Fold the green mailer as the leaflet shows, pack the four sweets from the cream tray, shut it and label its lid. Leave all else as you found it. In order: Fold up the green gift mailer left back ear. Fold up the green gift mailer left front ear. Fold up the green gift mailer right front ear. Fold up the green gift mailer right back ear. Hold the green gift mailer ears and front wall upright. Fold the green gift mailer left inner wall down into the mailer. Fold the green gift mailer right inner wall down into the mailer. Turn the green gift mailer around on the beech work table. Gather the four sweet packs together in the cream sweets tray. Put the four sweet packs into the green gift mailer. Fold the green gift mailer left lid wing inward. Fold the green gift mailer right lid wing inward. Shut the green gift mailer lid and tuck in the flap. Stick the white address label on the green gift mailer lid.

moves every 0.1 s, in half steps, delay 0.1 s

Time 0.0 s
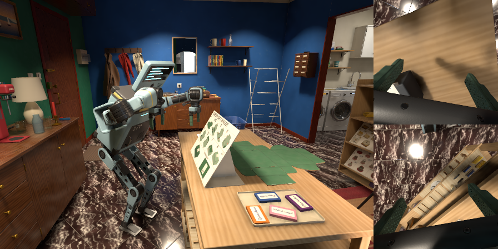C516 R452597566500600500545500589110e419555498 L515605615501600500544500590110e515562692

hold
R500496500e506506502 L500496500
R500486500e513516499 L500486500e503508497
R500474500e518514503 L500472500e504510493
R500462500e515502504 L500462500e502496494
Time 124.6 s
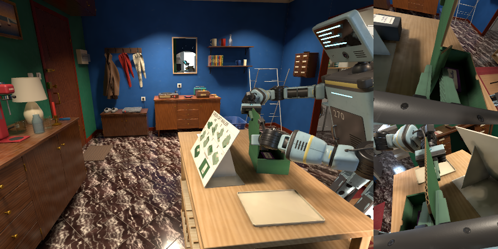C516 R593575526489538408401500512002e663551619 L590593493511538592599500488009e646574397

L495500505
L495500505
hold
hold
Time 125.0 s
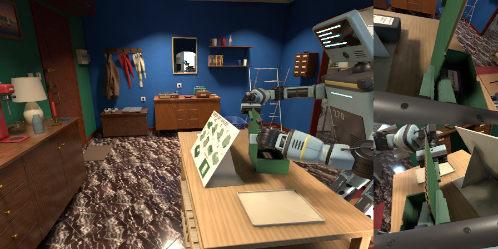C516 R593575526488538408401500513002e663551619 L589593495512538592599500487007e645574399

hold
R502500494500500500516
hold
hold
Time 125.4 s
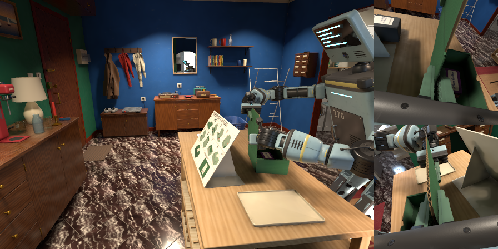C516 R593575525488538408401500513018e663551619 L589593495512538592599500487006e645574399

hold
R502500501500500500518
hold
R500500500
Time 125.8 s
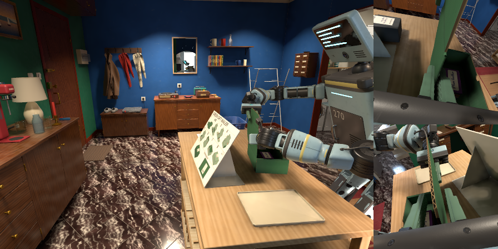C516 R593575525488538408401500513036e663551619 L589593495512538592599500487006e645574399

hold
R502496523
R504490568
R504490597500500500493e537494538
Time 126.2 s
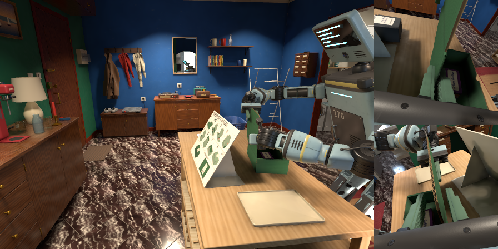C516 R594574532488538408401500513036e666551622 L589593495511538592599500488006e645574399

R501496598e533494532
R489510584500500500479e520504516
R477532568e502512501
R476546549500498500485
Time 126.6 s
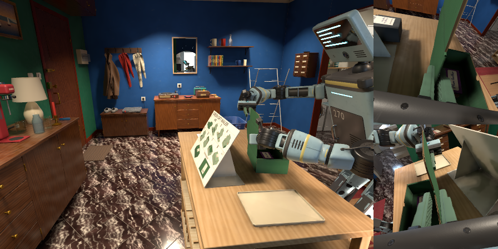C516 R591576551488538408401500513008e671551626 L589593495511538592599500488006e645574399

R485554531
R496552515
R507554506
R515550500500502500506
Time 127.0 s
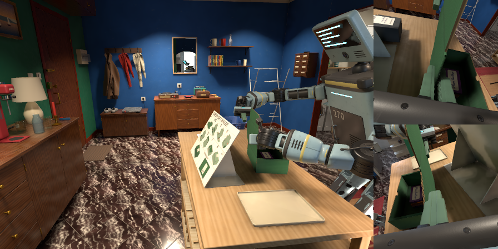C516 R590588555489538408401500512000e670557624 L589593495512538592599500488006e645574399

R522542496
R531528492500500500517
R540512482
R537506473500500500528 L499500502500498500500
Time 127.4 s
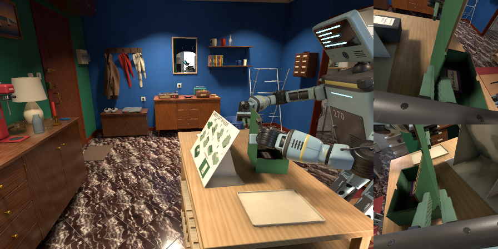C516 R597594553488537408401500513018e675559627 L589593495512538592599500487006e645574399

R520504464 L498500501
R506502458501498498527
R496500449
R497500445500498500482e476496481
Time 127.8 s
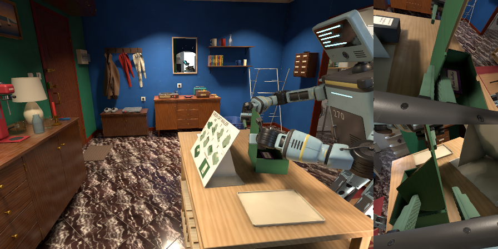C516 R599594545489538408401500512059e674560626 L589593495512538592599500487006e645574399

R499500444
R494498448500500500471
R485500456
R486500463500500500483
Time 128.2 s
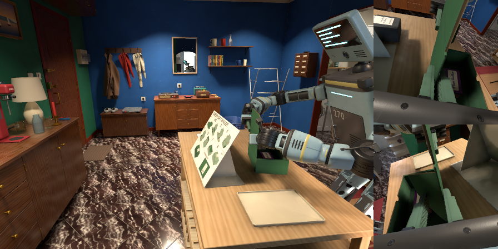C516 R597594536488538408401500512022e670560623 L589593495512538592599500486007e645574399

R490500476
R496500484500500500489
R497500489
R497500489
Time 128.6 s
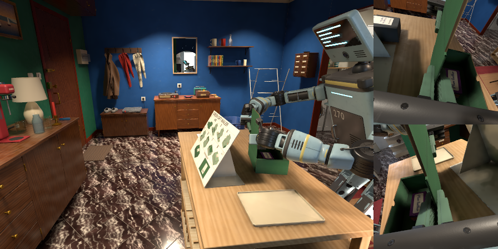C516 R595594533488538408401500512007e667560620 L589593494513538592599500486007e645574399

hold
hold
hold
L506500502500496500510
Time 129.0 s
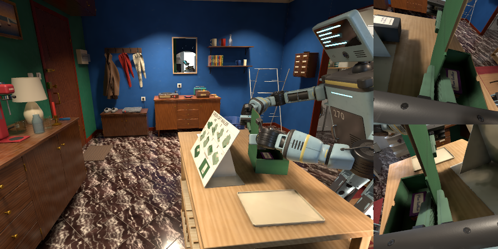C516 R594594532489538408401500512007e667560619 L589593494513538592599500486007e645574399

L509500496500496500525
L509500490
L507500481500498500529
L504494455
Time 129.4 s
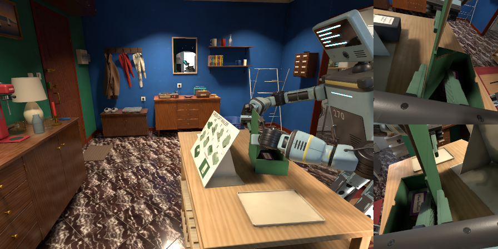C516 R595594531488538408401500512007e666560619 L591593492511538592599500488046e647574396

L499486429498500501514
L488474430487500501500
L477464448474500503481
R499500502500500500500 L463450469457500505500
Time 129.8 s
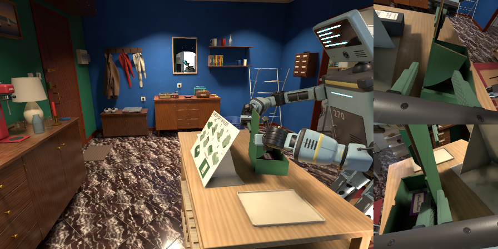C516 R595594531488538408401500512007e666560619 L589589479510544589599500488059e650571390

L455440483444500507472
L460438503440500508500
L471442523438500507486
L487446546438500507500
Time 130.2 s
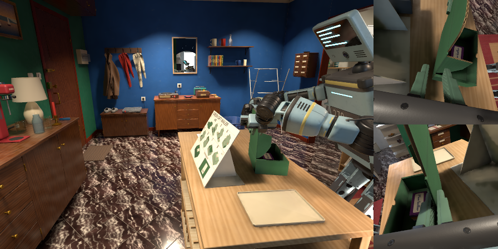C516 R595594531489538408401500512007e666560619 L580575478507580560599500488013e636548400

L500450566438500507493
L506454574440500508500
L508458575444500507495
L510472569459500505500
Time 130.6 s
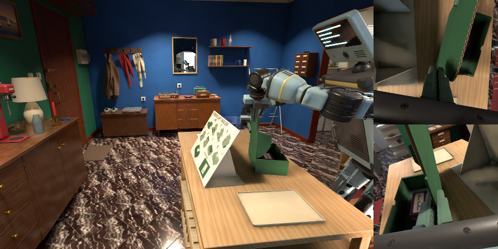C516 R595594531489538408401500512007e666560619 L581564493502598519599500489000e628530426

L511488563474500503500
L511502555485500502500
L512506553491502502500
L512510553493502502500
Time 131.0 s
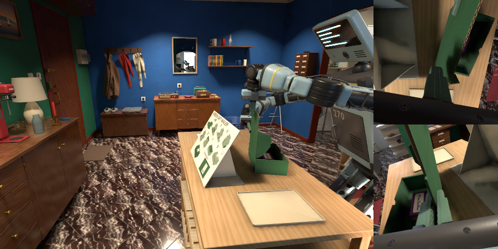C516 R594594531488538408401500512007e666560619 L583563506501600504599500488000e628526443

L512508553496500501500
L514508552496500501500
L519508545496500501510
L530508525498500501508
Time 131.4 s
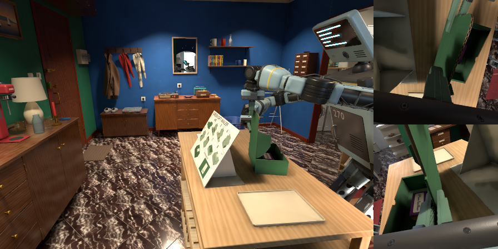C516 R594594531489538408401500512007e666560619 L587565517500600500599500488000e629525455

L542512506500500500528e494500476
L540522497
L530536498501500498531
L516550500
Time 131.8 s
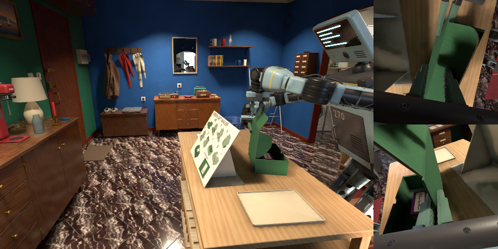C516 R596594531489538408401498511007e667561620 L594569517499600500599501489040e628527449

L508556502
L506556502500500500496
L506548502
L503532503
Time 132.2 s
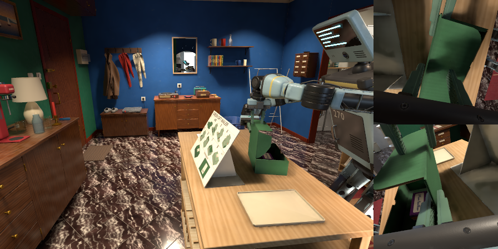C516 R595594531489538408401499512007e666561620 L596579518500600500599500488040e627532448

hold
hold
L500506500
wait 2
R501498502499502498510
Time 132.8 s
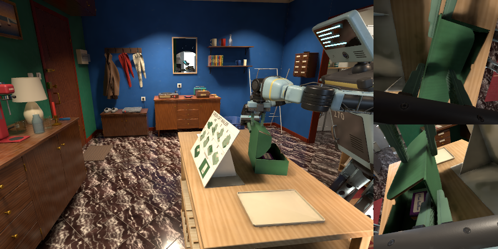C516 R595594531489538408401499512007e666561619 L596580518500600500599500489040e627533448

R505498505499504498525
R506498508499504498500
R509500513499504498536
R512494539
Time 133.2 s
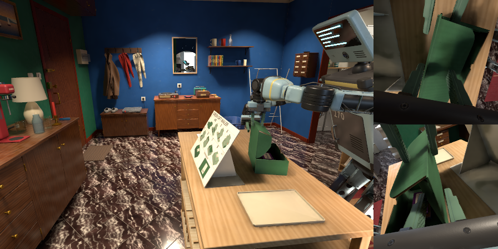C516 R596594533487537408401500514039e668560621 L596580518500600500599500489040e627533448

R516490567500500500513
R514496577
R507508573500500500476
R496520567e518500511
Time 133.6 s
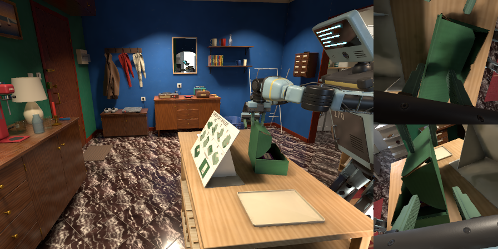C516 R599593548486537408401500515053e676560628 L596581518500600500599500489040e627533448

R489534561500498500461e504506501 L500506500
R481544546496496501500e488522484 L511512497502502509500
R474552526492492500481 L523520494502506515500
R468550501489488501500 L526522495502504515500
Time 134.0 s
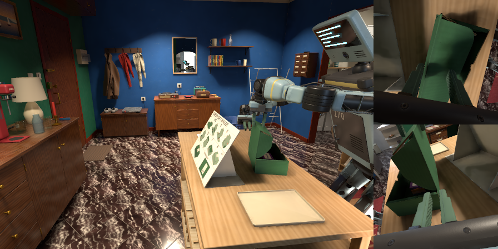C516 R596601559488535407401501513007e676562627 L598581518496600501599504487040e627533446

R466552482489486501500 L528524496501500513500
R467550468489486501495 L528526497503500513500
R475542443492490500500 L529532500502500515500
R482536418496496499500 L532536503503500518500
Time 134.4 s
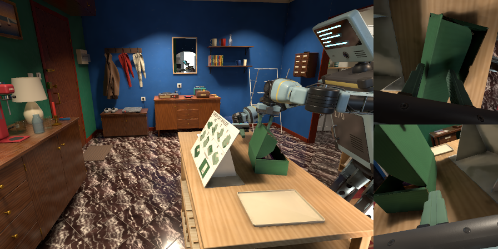C516 R589613551499526404400501502000e662572607 L606585517484599502598516487040e627534439

R485528406498498499500 L534538505503500519500
R490522404 L532538503503500519503
R494520409 L531540502503500519500
R500518425 L527542501503500518500
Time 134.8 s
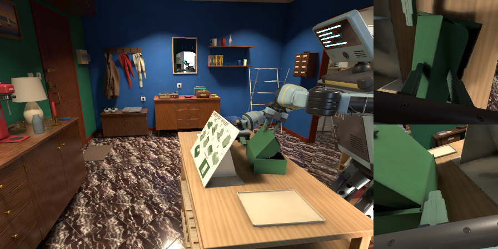C516 R587617533500525403400501500000e658576598 L613592517471596504595529487043e627535438

R510510457 L521538500502502515500
R517504484 L515536500502502515497
R516502496 L513534499502500515500
L513534499503500513500
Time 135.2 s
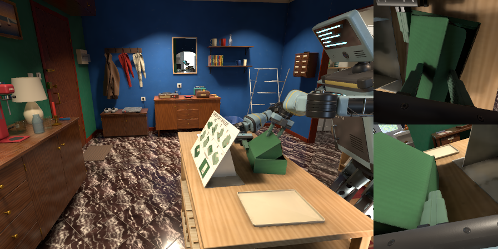C516 R588619525499525403400501501000e659578597 L618600517458591506590542487043e627539439

L511534497503500513500
L511534497501500513505
L511528497501500511500
R504504499 L513522497502500509511
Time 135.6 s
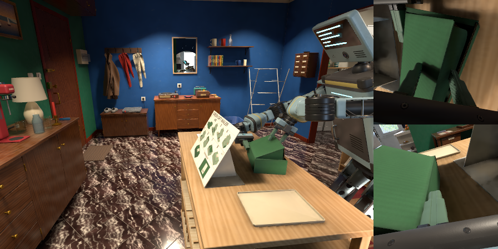C516 R589619525499525403400501501000e659578597 L621606517450586507586550488048e627543440

L513518497499500504500
L515514498499500498510
R499500502 L515510498
L515512498499500496504
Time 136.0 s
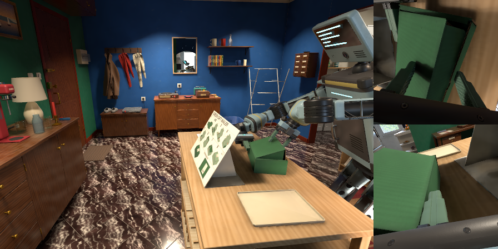C516 R589619525500525403400501501000e659578597 L623608516449586507585551488070e627544441

L515524498
L513532497
L509534498
L506530500
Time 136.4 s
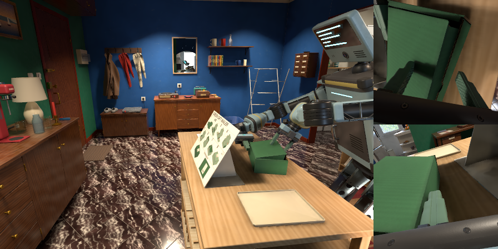C516 R589619525500525403400501501000e659578597 L626614516450587506586550488074e627547442

L504530499
L502526499
L502516499
hold
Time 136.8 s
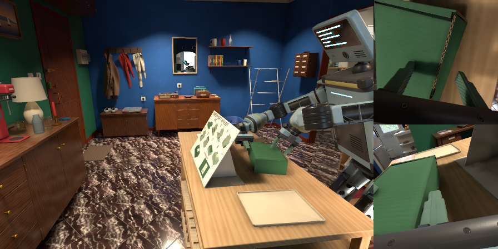C516 R589619525500525403400501501000e659578597 L627619516450586507586550488074e627551443

hold
R485460502e490474507 L500458500e497468497
R471420508500502500510e483454516 L501414496499504498494
R478418527498508493507 L496410476497516497500
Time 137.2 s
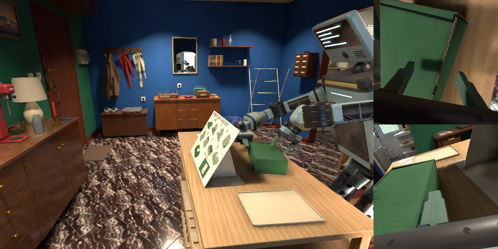C516 R586610526499525403400501501006e657573599 L627610516451587507586550487073e627545442

R497448549497514482504 L495438453491528493484
R508466575494520476500 L491460429486542490500
R518480592494526471507 L491476412483554487488
R526490599493528467500 L491484406482560484500
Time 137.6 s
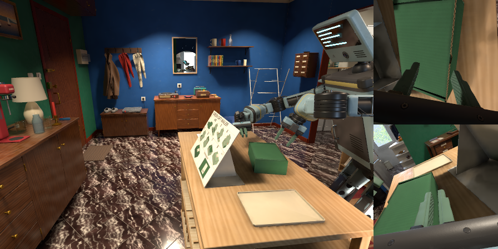C516 R586602538490524403402515513016e662569609 L626600504458590512582543462050e627537428

R526488599491530466507 L490482404482560484489
R526490599491530466500e566476568 L490482404483560487500
R526490601493528467507 L492484402483560487489
R526490601492528469500 L492484402482560484500
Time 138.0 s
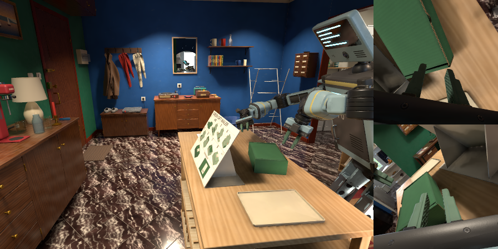C516 R592600560474523406415541533030e676566626 L624597482474595515559528424027e636530401

R526492599493528467507 L491484400480560484488e552486427
R526492601493528467500 L489482399481560486500e550488439
R526490601493528467506 L489482399481560486489e548492447
R526490601493528467500 L489482399481560486500e544498456
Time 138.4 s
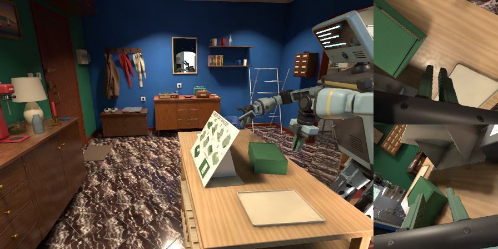C516 R598598582460526412437562547044e691560637 L622593460491599509521511403004e648528383

R526492601493528467507 L487484405481556486500e534498468
R528496599493528467500 L492492442488536492500
R526492601492530469507 L497496481
R528494601493530467500
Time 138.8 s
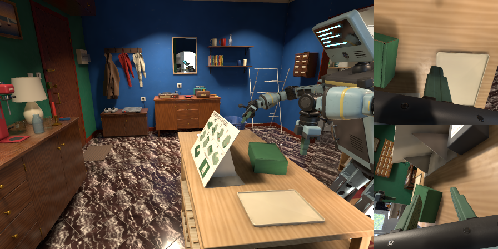C516 R604595605449533421466577554057e703553643 L620590444500600501489501401000e656527376

R528494601493528467507
R528492601493528467500 L498500499498500499500
R528496599492528469508
R527508589491524474500
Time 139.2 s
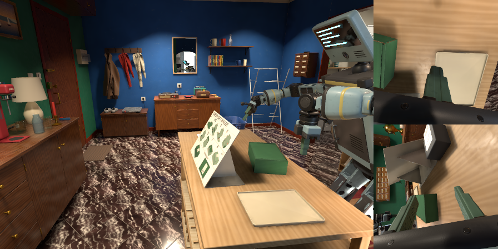C516 R610594627441543431499585553072e712548646 L620590444500600500489500401000e656527376

R523524573485518479511
R515554550477510492500
R508572525474504503500e460538489
R504552509484502506500 L500502500
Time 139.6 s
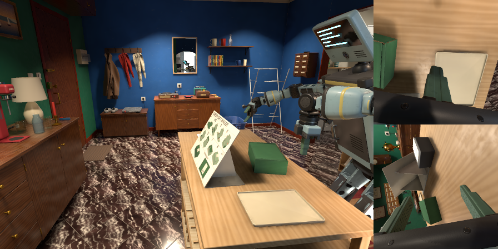C516 R615604641438538431514592537084e710552645 L620590444500600500489500401000e656527376

hold
hold
R500500500500500500500
hold
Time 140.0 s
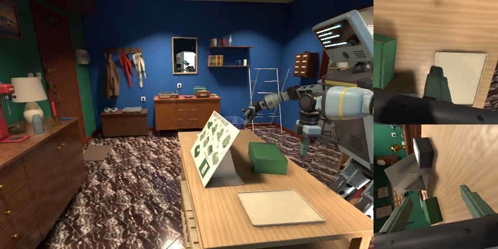C516 R615606642437535431513593535084e709553644 L620590444500600500489500401000e656527376

hold
hold
B500499500
B500498501
R500500500 B500496502
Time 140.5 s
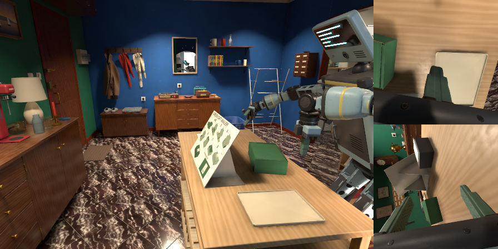C516 R615606642437535430513593535084e708553645 L620590444500600500489500401000e656527376

B499494502
B499492503
B500491504
B500490504
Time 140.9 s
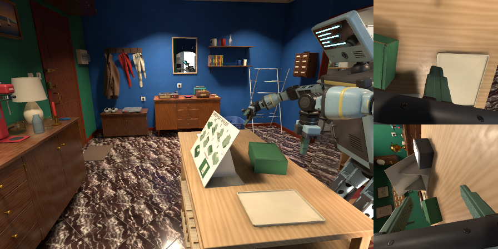C516 R615606643438535430513593535084e708553647 L621590446500600500489500401000e657527378

B499488504
B499486505
B499484506
B499483507
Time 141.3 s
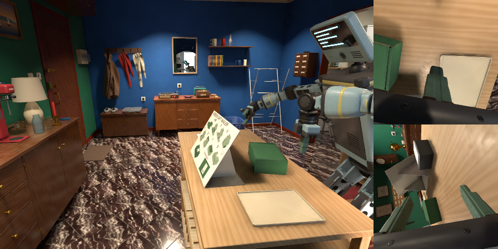C516 R613606648439535429512593536084e706553653 L623590450500600500491500400000e661527384

B499482507
B499480507
B498479508
B498478509
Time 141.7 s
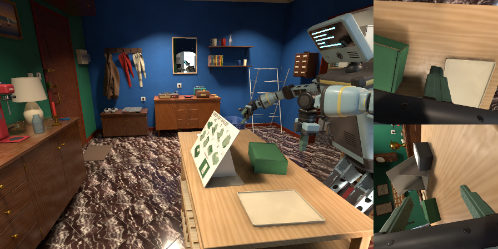C516 R612606653440535428511593536084e705553659 L625590455500600500493500400000e664527389

B499476510
R500500500 B499474510
B498473510
B498472510
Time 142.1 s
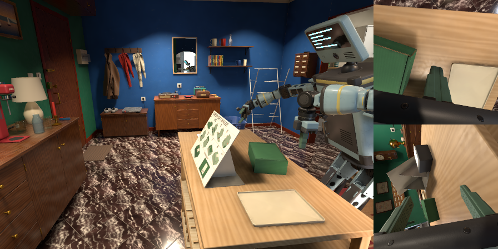C516 R609606661443535426510593536084e701553672 L629590464500600500496500400000e670527400

B499471511
B499470512
B498469512
B498468513
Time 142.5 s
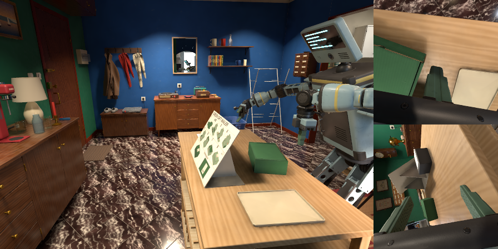C516 R605606669445535424509593537084e697553684 L632590473500600500500500400000e676527411

B498467513
B498466513
B498465513
B498464514
